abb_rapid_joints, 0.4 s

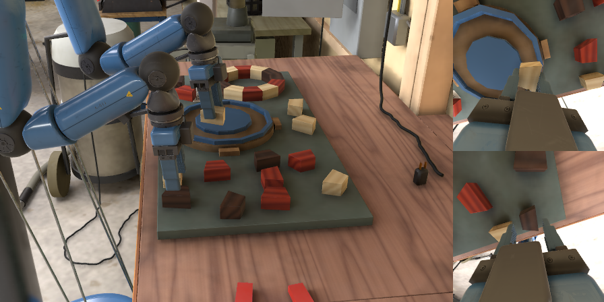R joints 6 -13 132 0 -114 5, 350 -245 90, 8 -1 -100, -20 -98 -1, 57. L joints -29 9 112 0 -112 1, 449 11 116, 14 -8 -99, -47 -88 0, 38. Torso joints 843. Base. Camera 358 -1186 657, 9 87 -48, 99 -10 -1
T_ROB_R: MoveAbsJ [6.2,-12.6,131.7,-0.2,-114.3,5.3], vmax, fine, tool0;
T_ROB_R: g_MoveTo 57.0;
T_ROB_L: MoveAbsJ [-29.1,9.5,112.3,-0.1,-112.4,0.8], vmax, fine, tool0;
T_ROB_L: g_MoveTo 38.3;
Set_torso [843.1];
Set_base [0.0,0.0,0.0];

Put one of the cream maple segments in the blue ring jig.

T_ROB_R: MoveAbsJ [6.1,-12.6,131.8,-0.2,-114.3,5.3], vmax, fine, tool0;
T_ROB_L: MoveAbsJ [-29.8,7.0,114.9,0.2,-112.9,-0.1], vmax, fine, tool0;
T_ROB_L: g_MoveTo 28.6;
Set_base [0.0,-0.1,0.0];
